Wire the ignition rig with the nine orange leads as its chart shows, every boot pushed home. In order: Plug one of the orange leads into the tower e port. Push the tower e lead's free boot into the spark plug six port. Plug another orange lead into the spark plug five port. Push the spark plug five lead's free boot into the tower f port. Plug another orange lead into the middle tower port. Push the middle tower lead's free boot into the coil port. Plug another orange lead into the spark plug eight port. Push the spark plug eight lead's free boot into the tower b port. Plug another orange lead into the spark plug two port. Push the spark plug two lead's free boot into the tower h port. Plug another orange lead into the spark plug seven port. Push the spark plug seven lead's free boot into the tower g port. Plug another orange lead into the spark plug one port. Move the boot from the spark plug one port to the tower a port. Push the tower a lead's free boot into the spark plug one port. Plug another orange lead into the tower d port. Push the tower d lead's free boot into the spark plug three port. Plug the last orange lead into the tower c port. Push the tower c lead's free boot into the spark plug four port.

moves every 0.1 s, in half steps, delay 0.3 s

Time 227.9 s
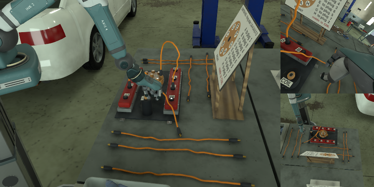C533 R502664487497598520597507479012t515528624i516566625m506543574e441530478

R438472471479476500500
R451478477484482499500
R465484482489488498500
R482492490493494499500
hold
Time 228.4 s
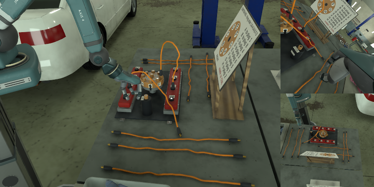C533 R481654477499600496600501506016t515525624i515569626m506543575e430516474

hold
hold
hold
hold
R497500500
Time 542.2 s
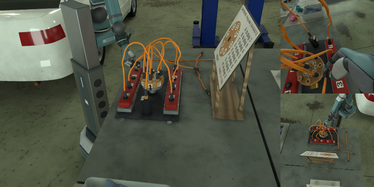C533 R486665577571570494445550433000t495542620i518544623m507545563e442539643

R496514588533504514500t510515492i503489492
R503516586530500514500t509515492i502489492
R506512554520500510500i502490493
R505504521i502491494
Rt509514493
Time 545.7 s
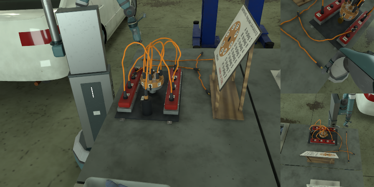C533 R491669670517578561503561421000t509552618i520536619m506545565e430537659

Rt502493502i499505501m500499507 B495500525
Rt502497502i498503501m499499510 B497500516
R500500500t502498502i497501501 B499500507
Rt502501501 B504500500
Rt502503500i498498499 B512500492
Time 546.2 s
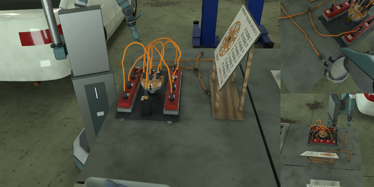C533 R488669677510578562513561422000t510540622i522551625m507544566e429537659

Rt502504500i499498499 B521499486
Rt502513495i501486494m500500499 B530499480
Rt504523489i504475487m500500497 B539499476
Rt505527485i505470483 B547499471
R501500501t504518491i502480490m500500497 B554498465
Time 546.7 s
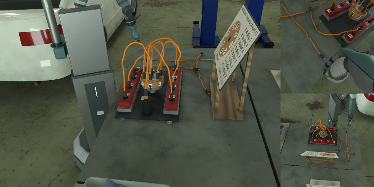C533 R487669681511578562511561422000t513540624i518552626m506544574e428536666

Rt505508496i503489495m500500497 B559498460
Rt505494503i501508504m500500497 B564497456
R500500500t504491504i500511506m500500497 B568497454
Rm500500497 B572497452
Rt502493502 B573497452
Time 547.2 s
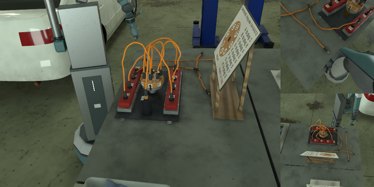C533 R487669695518578561503561421000t509550619i520537620m506544570e426537685

Rt502496502i500504502 B574496450
Rt503496502i501505502m500500501 B573496451
B571497453
Rt502496501i501505502 B567497456
Rt502495501 B562497458
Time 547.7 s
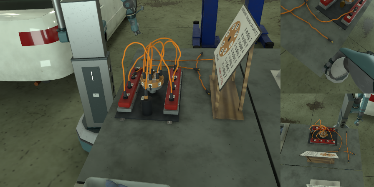C533 R490669716528578556489561422000t509546620i520543623m506544566e428537717

Rm500500501 B557498462
Ri501504501 B551498467
B543498471
Ri501503501 B535499476
B526499484
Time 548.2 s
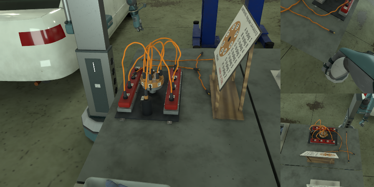C533 R496669736537578551476561424000t509546620i520545624m506544567e435537746

R500500500 B518499489
hold
B502499495
B499499489
B500499479
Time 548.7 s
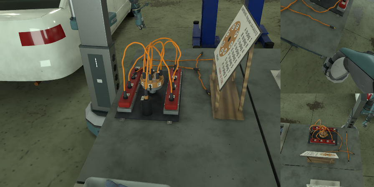C533 R500669745541578548470561426000t509544621i521545624m506544568e440537760

B500499471
R500500500 B500499463
B500499456
B500499449
R500500500 B500499443
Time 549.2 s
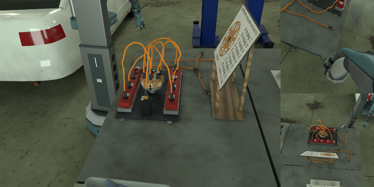C533 R500669740543578546466561428000t510544621i521546624m506544568e441537758

B499499437
B499499431
B499499426
B500499422
R500500500 B500499419
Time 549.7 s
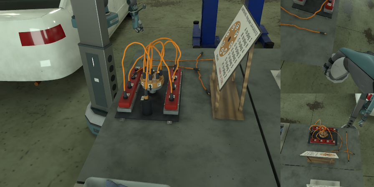C533 R494669723552578536453561436000t510543621i521546624m506544568e440537752

B500499417
Rt502499501 B499499415
Ri500502501 B499499413
R499500499500502500500 B499499412
B499499413
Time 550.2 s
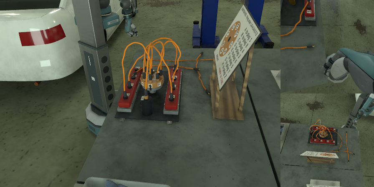C533 R481669700560578520436561453000t510543621i521546624m506544568e438537743

B499499415
B499499418
B499499421
B499499424
B499499429
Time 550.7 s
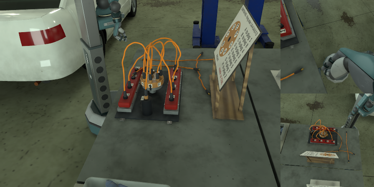C533 R460669681563578500425561475000t510543621i521548625m506544568e433537735

B499498434
B499498440
R501498501t502500501i499500500 B498498447
B498498454
R500500500 B499498461
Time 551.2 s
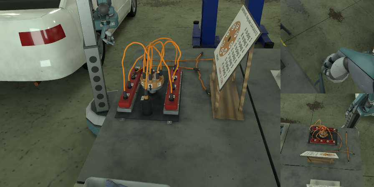C533 R441669671561578485421561494000t510543621i521548625m506544568e428537731

B499498469
R501500499500498500500 B499498478
R500500500 B499498486
B499498494
R501500501
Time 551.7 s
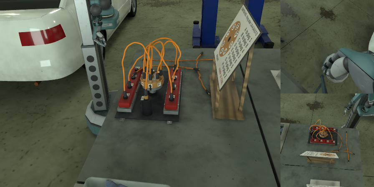C533 R428669667558578476421561506000t510544622i520548625m506544568e424537729

hold
hold
R501488496499496501500t502498500i501501500 B500500500
R507478490499490501500t502491501i500508502m500500503
R513480479496478504500t502483501i499518502m500500505
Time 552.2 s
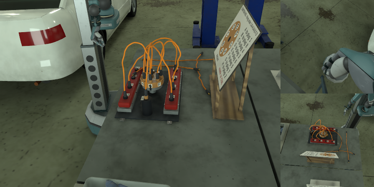C533 R425669667558578475421561508000t510544622i520548625m506544568e423536729

R518492468493466505500t502482501i499522502m500500506
R523500456490456508500i497517500
R530506449488448511500t501494501i497508499
R537506441485440514500
R541504437484436515500t502500501
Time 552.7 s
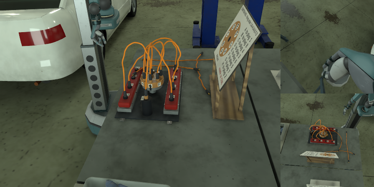C533 R428666662559579483419558490011t512527623i520565627m506543574e424537728

R542500433482434517500
R545496432484434518500
R545494432483434519500i499500500
R546492434481436521500t501500500
R548494435480436522500i499500499
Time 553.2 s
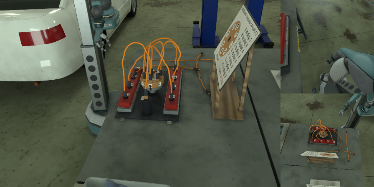C533 R437667647552585504432544441017t514524624i517569626m506544575e427541718

R549496437479436524500i499499499
R552500439479438524500
R552504439477438525500i499500500
R555510442476438527500
R555516445476440527500
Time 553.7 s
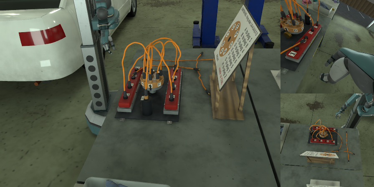C533 R447666630528595513472521406017t515524624i516569625m506544575e431546710

R555520445475442528500
R557522446475442531500
R557524446473442533500
R555524448473444533500
R554522446471446533500
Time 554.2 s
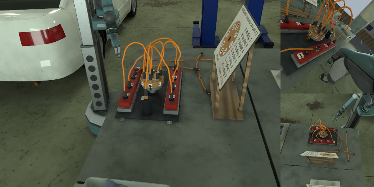C533 R460669615498600500523501403017t515524624i515569625m506544575e438554700

R551518446469448534500
R548514449472452534500
R543510452475458531500
R535510459477466525500
R527512467481474521500
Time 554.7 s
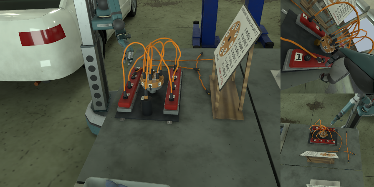C533 R472675599475592470568494427017t515524624i515569625m506544575e445564692

R516518479487482515500
R511520488492490509500
R505514494
R501506499499498501500
hold
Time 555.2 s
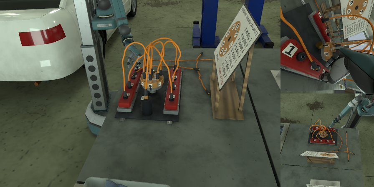C533 R478677590468580450584499446017t515524624i515569625m506544575e449571688

hold
hold
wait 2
R506506508496496502500
R509514516493494502500
R509526516495494503500
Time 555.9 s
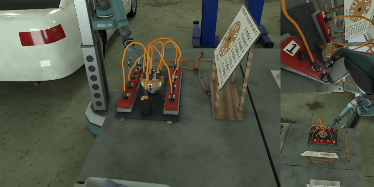C533 R479679589468579448585500448017t515524624i515569625m506544575e449572687

R506534511495496503500
R502534507
R502524504
R501510501500500500500
hold
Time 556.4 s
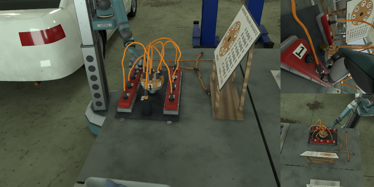C533 R481685592469576443587499451017t515524624i515569625m506544575e451575686

hold
hold
Rt501504500i500495500
hold
Rt500504500i500495500
Rt500504500i500495500
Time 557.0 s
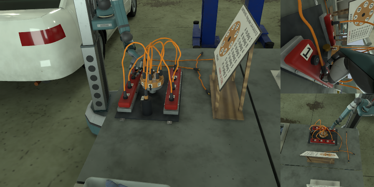C533 R481687592469576443587499451017t515524624i515569625m506544575e451576686

Ri500495500
Rt500504500i500495500
Rt500503500i501495500
Rt500504500
Rt500501500i500497499m500500499
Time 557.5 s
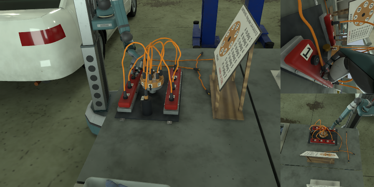C533 R481687592469576443587499451007t515530624i515561626m506544575e451576686

Rm500500498
hold
Ri500499499m500500498
R500502500
R500504500
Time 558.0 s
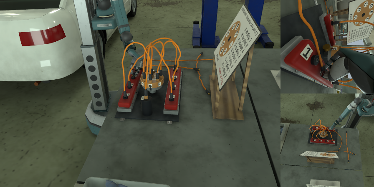C533 R481687592469576443587499451005t515531625i516559626m506544573e451576686

R500506500
R500506500
R500506500
hold
hold
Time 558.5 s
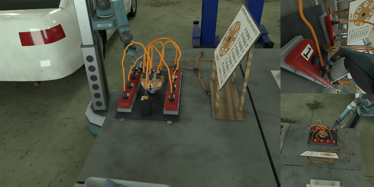C533 R481687592469576443587499451006t515531625i516559625m506544572e451577686

R499502501m500500499
Rt501501499
Rt502509497i501490497
R500504500t503519493i503480492m500500498
Rt505530488i506470486m500500497
